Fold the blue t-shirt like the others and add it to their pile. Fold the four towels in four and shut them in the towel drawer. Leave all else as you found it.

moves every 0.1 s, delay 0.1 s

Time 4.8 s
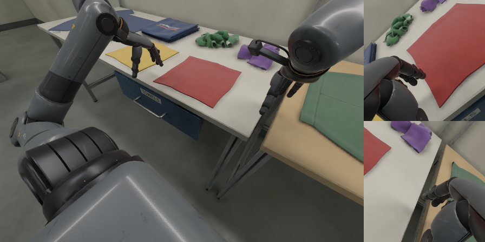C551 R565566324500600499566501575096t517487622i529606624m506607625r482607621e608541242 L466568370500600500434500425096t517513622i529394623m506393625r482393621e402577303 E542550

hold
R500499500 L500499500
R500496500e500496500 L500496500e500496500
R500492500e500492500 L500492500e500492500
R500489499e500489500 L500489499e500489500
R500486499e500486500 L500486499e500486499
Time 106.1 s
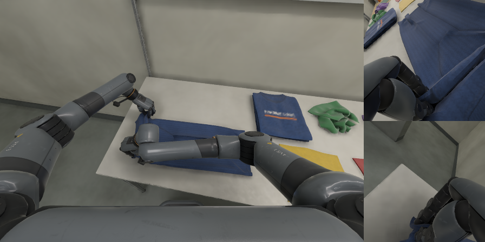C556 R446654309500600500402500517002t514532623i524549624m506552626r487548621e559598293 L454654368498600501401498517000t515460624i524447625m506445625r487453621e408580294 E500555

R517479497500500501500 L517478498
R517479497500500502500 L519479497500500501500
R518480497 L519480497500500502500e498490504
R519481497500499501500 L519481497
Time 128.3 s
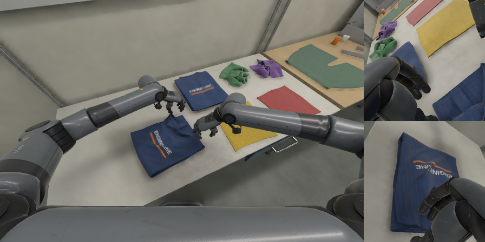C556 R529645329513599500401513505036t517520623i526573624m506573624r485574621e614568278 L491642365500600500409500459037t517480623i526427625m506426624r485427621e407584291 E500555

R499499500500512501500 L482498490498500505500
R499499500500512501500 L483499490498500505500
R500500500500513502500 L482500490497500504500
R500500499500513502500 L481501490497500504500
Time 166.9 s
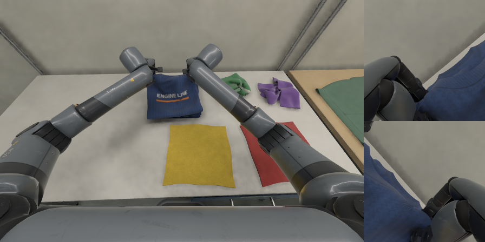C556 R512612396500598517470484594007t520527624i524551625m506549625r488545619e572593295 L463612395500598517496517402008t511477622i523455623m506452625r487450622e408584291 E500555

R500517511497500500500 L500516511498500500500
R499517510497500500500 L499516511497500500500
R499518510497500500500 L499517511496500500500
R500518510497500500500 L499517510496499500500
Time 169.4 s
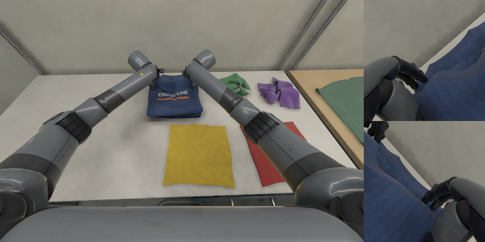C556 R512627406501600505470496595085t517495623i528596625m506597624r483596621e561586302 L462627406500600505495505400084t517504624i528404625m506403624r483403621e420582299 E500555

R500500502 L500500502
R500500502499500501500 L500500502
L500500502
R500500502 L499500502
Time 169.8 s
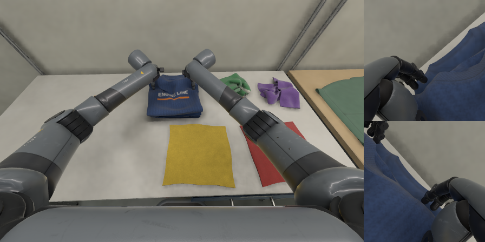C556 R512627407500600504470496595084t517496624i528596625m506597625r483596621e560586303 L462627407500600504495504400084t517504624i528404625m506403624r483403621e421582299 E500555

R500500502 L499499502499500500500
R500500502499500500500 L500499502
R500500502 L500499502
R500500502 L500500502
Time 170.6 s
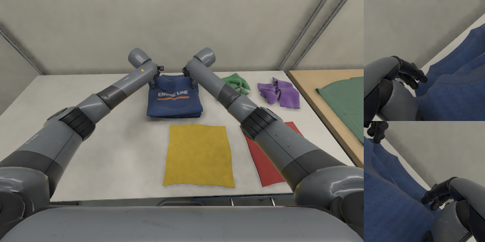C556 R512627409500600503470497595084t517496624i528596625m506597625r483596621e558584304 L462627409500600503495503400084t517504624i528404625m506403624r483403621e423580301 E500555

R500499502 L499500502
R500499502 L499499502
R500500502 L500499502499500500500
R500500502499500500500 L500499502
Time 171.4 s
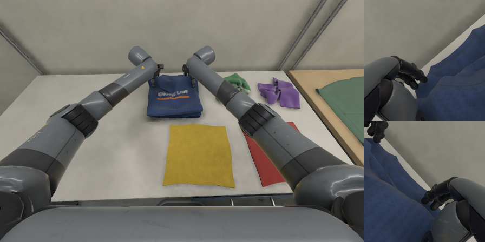C556 R512627411500600501470499595083t517497624i528596625m506597625r483596621e556581305 L462627411500600501495501400084t517504624i528404625m506403624r483403621e425579302 E500555

hold
Rt500502500i500498500m500498500r500498500 Lt500498500i500502500m500502500r500501500
R501495500t500507500i499492500m500493500r501492500 L500495500500501500500t500493500i499508500m500508500r501507500
R501488500500499500500t500512500i499488500m500488500r501487500 L499488500500502500500t500488500i499512500m500512500r501511500
R502479499500497500500t500512500i499488500m500488500r501488500 L498479499500502500500t500488500i499512500m500512500r501511500
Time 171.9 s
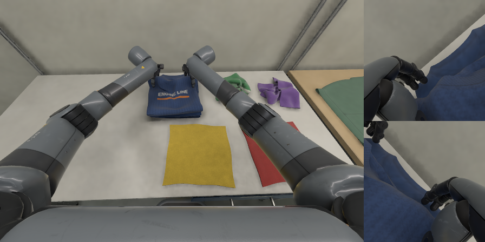C556 R512626411500600501470499595075t517501624i528591625m506593625r483591621e557581305 L462626411500600502494502400074t517499624i528409625m506408624r483407621e424579302 E500555

R503473499500496500500t500510500i500495500m500495500r500495500 L496473498499503500500t500495500i500505500m500505500r500505500
R506473498500496500500t500504500i500496500m500495500r500497500 L495473498499504500500t500496500i500504500m500504500r500505500
R508477498499495500500t500499500i500499500m500499500r500498500 L492478497499505501500t500499500i500501500m500501500r501506500e489488501
R509486498499493499500t500505500i500495500m500497500r501494500 L490487496499508500500t501487500i499508500m500504500r501507500
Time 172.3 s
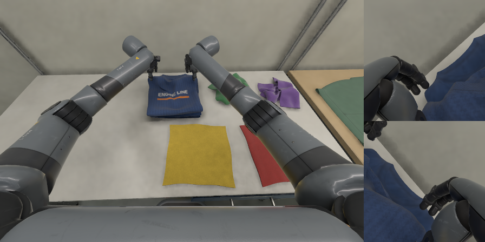C556 R514615410500600501464499593055t517511624i527582625m506583625r484583621e560578307 L460615410500600501489501401057t517491624i527418625m506417624r484416621e420574303 E500555

R510493498500491500500t500499500i500499500m500499500r500499500 L488495496499512500500t500497500i500501500m500501500r500501500
R513498497500490500500t500504500i500497500m500498500 L486500496499514500500t500490499i500506500m500504500
R516498496500490500500t500499500i500501500m500499500 L484500495500514500500t499504500i500497500m500499500
R519499495499490500500 L481501494500513500500m500499500
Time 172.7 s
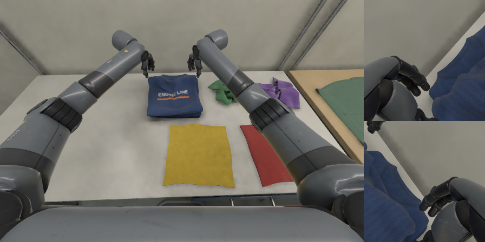C556 R519612409501600501452500588051t517513624i527580625m506581625r484581621e565578306 L454613408500600500471500404044t517482623i526423625m506420624r484419621e414573301 E500555

R521499495499490500500t500499500 L478502493500514500500
R523498495500490500500 L475503493499514500500t500502500
R526499495500490500500 L472504492499514500500
R528500494500490500500 L471505491499514500500
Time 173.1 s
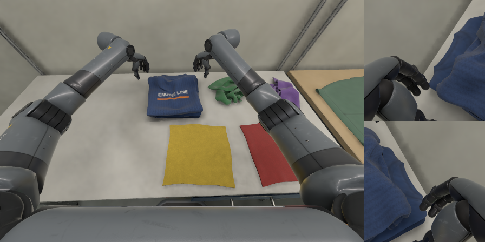C556 R529612407501600501439500579052t517512624i527581625m506581625r484581621e572578305 L444614405499600500451500413052t516487624i527419625m506419624r484419621e409572298 E500555

R529500493500490500500 L469506491500513500500
R529499494500490500500e517494497 L468506491500513500500
R528499494499491500500 L470507491499512500500
R524500495499493500500 L475507493499509500500
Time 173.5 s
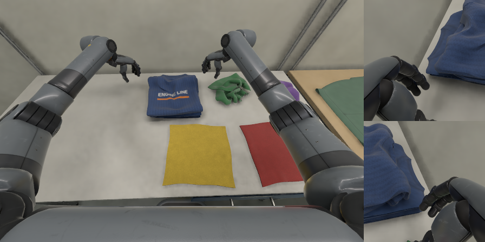C556 R541612404501600501427500569052t517512624i527581625m506581625r484581621e579576303 L431617401500600500434500425052t516487624i527419625m506419624r484419621e405571296 E500555

R518500497500496500500 L482506495500506500500
R510500498500498500500 L489503497500504500500
L496501499
hold
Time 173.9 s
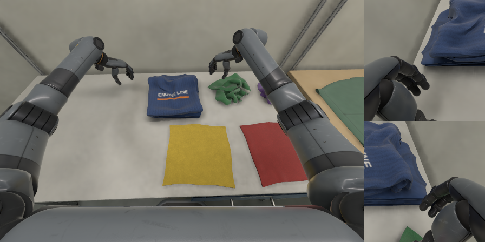C556 R548612403500600501423500564052t517512624i527581625m506581625r484581621e581576302 L424619399500600500428500431052t516487624i527419625m506419624r484419621e405570296 E500555

R501500500
Rt500499500i500502500m500502500r500502500 Lt500502500i500498500m500499500r500498500
R499500498501499502500t500493500i501508500m500508500r499508500 L502500498501500499500t500507500i501493500m500493500r499493500
R497501495502499504500t500487500i501513500m500513500r499513500 L504500496503501497500t500513500i501488500m500488500r499488500
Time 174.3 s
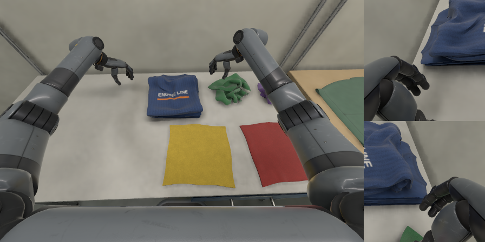C556 R548612403499600501423499564056t517511624i527583625m506583625r484584621e582576302 L424619399500600501428501431056t516489624i527417625m506417624r484416621e405571295 E500555

R495502491504498506500 L506500493504502494500i501489500m500489500r499489500
R493502489505497508500 L509499492506503492500
R493503487506497510500 L511500490507503491500i500498500
R492503485507497511500 L511500489507503490500
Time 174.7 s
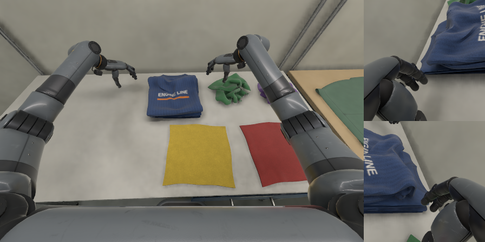C556 R544613398487599508422485560078t517499624i528594625m506594625r483594621e586583296 L428619396511599509426514434078t516500624i528406625m506406624r483406621e400576290 E500555

R491504485507497511500 L512501488508504489500
R491504485507496511500 L512501488508504488500
R491505485507496512500 L512501488508504488500
R491505485507496512500 L512501489508504489500
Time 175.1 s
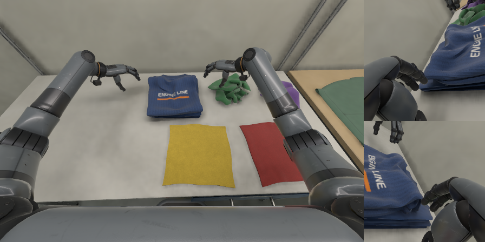C556 R540614392470594518423466553078t517499624i528594625m506594625r483594621e589593287 L434619392529594520427535441078t516501624i528406625m506406624r483406621e397583282 E500555

R491505485507496512500 L513501489508504489500
R491504486507497511500 L513501489508504489500
R491505485507497511500 L512501489507504489500e501514487
R490506485507496512500 L512501489507504489500e502514488
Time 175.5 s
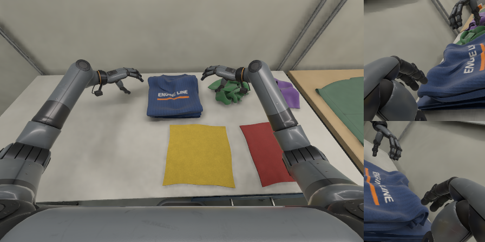C556 R535616386454585525428447545078t517499624i528594625m506594625r483594621e589601279 L440619387544585529431553450078t516501624i528406625m506406624r483406621e397589276 E500555

R490505485507496512500 L513501489508504489500
R490505486507496511500 L513501489508503489500
R492505486507497511500 L512501490507503489500
R492505487506497510500 L510501491507503490500
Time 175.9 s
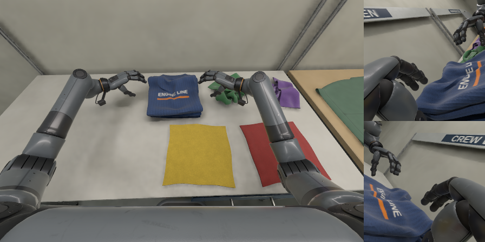C556 R530617380438572531436431534078t517499624i528594625m506594625r483594621e585608272 L445618383559572536439569461078t516501624i528406625m506406624r483406621e400596271 E500555

R494504490505497508500 L508501493506503493500
R495503494504498506500 L506501495504502495500
R497502496 L503501497
hold
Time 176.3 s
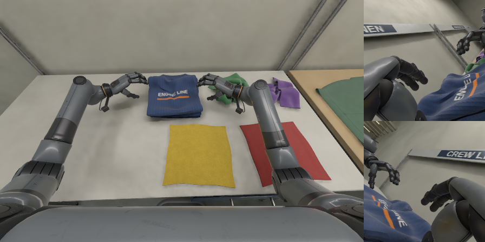C556 R528618376431564533442424528078t517499624i528594625m506594625r483594621e582611269 L448618380565565539444576467078t516501624i528406625m506406624r483406621e403600269 E500555

L501499499500500499500
hold
L500500500
B507500500
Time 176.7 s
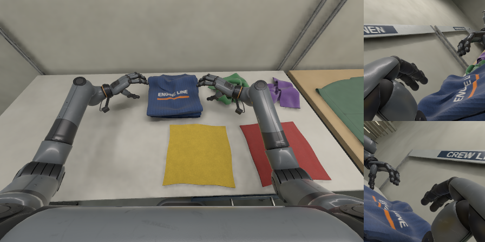C556 R528618376431565533442424528078t517499624i528594625m506594625r483594621e582611269 L448618380566564539445577467078t516501624i528406625m506406624r483406621e403600269 E500555

B521500500
B536500500
B546500500
B548500500
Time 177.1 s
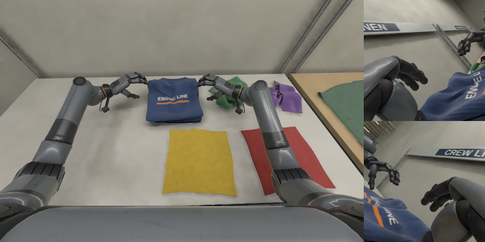C555 R528618376431565533442424528078t517499624i528594625m506594625r483594621e582611269 L448618380566564539445577467078t516501624i528406625m506406624r483406621e403600269 E500555

B542500500
B531500500
B514500500
hold
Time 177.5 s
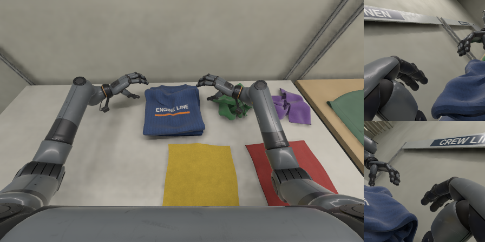C556 R528619376431565533442424529078t517499624i528594625m506594625r483594621e582610267 L448619380566565539445576467078t516501624i528406625m506406624r483406621e403600268 E500555

hold
hold
hold
hold
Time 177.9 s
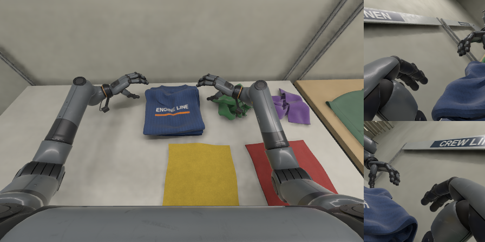C556 R528618376431565533442424528078t517499624i528594625m506594625r483594621e582611269 L448618380566564539445576467078t516501624i528406625m506406624r483406621e403600269 E500555

hold
hold
R499500499500498500500 L500500500500502500500
R499502499500496500500 L500502502500504500500
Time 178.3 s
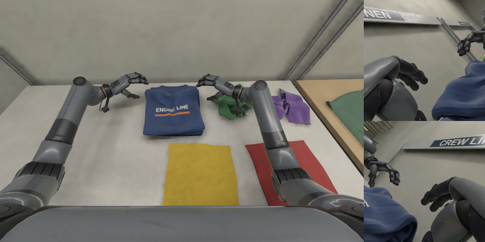C555 R527618376431565532442424527078t517499624i528594625m506594625r483594621e582610270 L448618381566564538444577468078t516501624i528406625m506406624r483406621e403600270 E500555

R498503500500495500500 L500503504500506500500
R497504499500493500500 L501503505500508500500
R495503498500491500500 L502502505500509500500
R494503498500491500500 L503502505500510500500
